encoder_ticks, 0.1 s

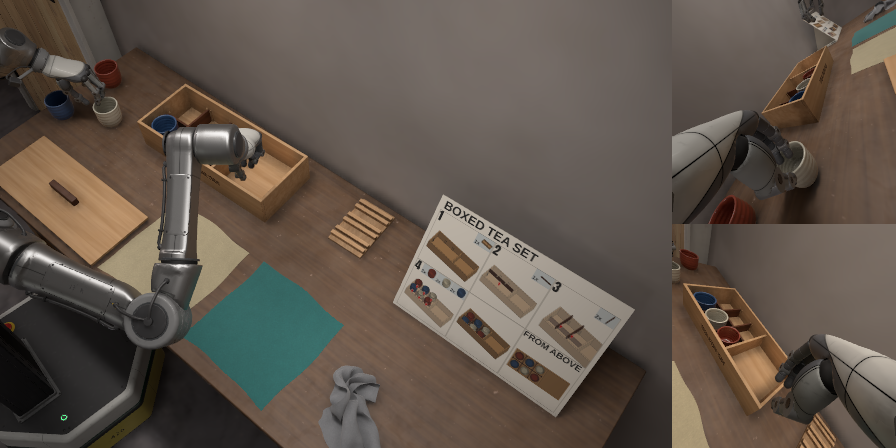R joints 38 71 -10 116 85 -82 9, 600 -369 223, 0 0 -100, 82 58 0, 21, tips 16 32 134, 25 69 135, 7 69 135, -11 43 71. L joints 84 91 -118 140 0 -24 86, 486 220 86, 16 -12 -98, -75 63 -20, 20, tips 16 -33 134, 26 -69 135, 7 -69 135, -11 -44 71. Torso joints 634. Base. Camera 181 -1182 1300, 36 43 -83, 75 -66 -2
2479,2860,1932,3371,3012,1110,2150,21,16,32,134,25,69,135,7,69,135,-11,43,71,3007,3079,700,3646,2052,1776,3025,20,16,-33,134,26,-69,135,7,-69,135,-11,-44,71,634,0,0,2048

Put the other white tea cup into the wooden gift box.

2479,2860,1932,3371,3012,1110,2150,21,16,32,134,25,69,135,7,69,135,-11,43,71,2976,3071,716,3637,2026,1773,3040,20,15,-33,134,26,-69,135,7,-68,135,-11,-44,71,634,0,0,2048
